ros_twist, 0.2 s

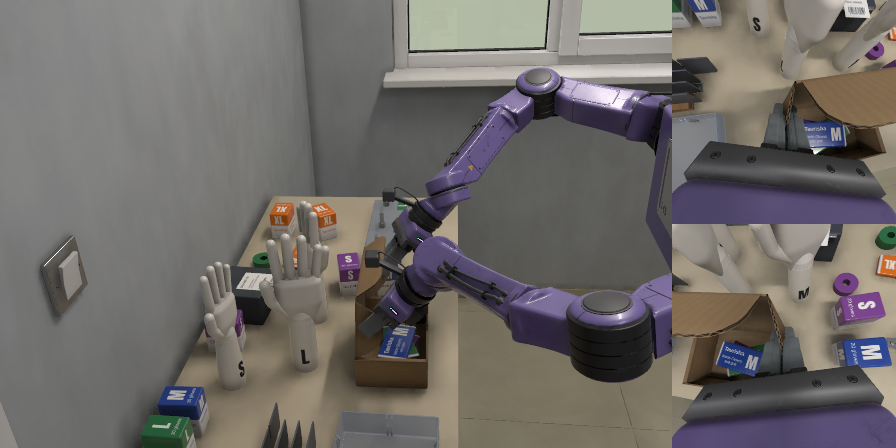R 643 -103 141, 63 17 -76, 27 -96 1, 7. L 647 103 142, 61 -19 -77, -30 -95 -1, 7. Base. Camera 507 1106 896, 16 -87 -47, -99 -15 -6

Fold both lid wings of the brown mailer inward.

right_twist: {linear: {x: 0.000, y: 0.019, z: -0.003}, angular: {x: 0.00, y: -0.04, z: -0.66}}
right_gripper: {position: 0.000}
left_twist: {linear: {x: -0.001, y: -0.023, z: 0.000}, angular: {x: -0.01, y: 0.01, z: 0.65}}
left_gripper: {position: 0.000}
cmd_vel: {linear: {x: 0.000, y: 0.000}, angular: {z: 0.00}}
